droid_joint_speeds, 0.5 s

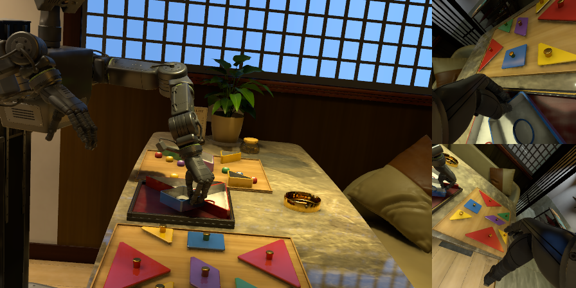R joints -64 73 93 125 88 -81 18, 365 -441 263, 0 0 -100, 100 0 0, 81, tips 13 -10 103, 18 89 104, 3 90 105, -11 90 102, -24 88 86. L joints 93 1 -111 74 73 -50 53, 558 -113 58, -10 7 -99, -85 51 12, 0, tips 13 -33 104, 20 -42 105, 5 -42 105, -9 -36 47, -18 -35 43. Torso joints 622. Base. Camera 881 -1416 539, -20 95 -23, 97 23 10

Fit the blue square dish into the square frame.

[0.00, 0.00, 0.00, 0.00, 0.00, 0.00, 0.00, 0.00, 0.000, 0.000, 0.000, 0.000, 0.000, 0.000, 0.000, 0.000, 0.000, 0.000, 0.000, 0.000, 0.000, 0.000, 0.000, -0.06, 0.00, -0.02, -0.03, -0.05, 0.04, 0.01, 1.00, 0.000, 0.000, 0.000, 0.000, 0.000, 0.000, 0.000, 0.000, 0.000, 0.000, 0.000, 0.000, 0.000, 0.000, 0.000, 0.000, 0.000, 0.000, 0.000]
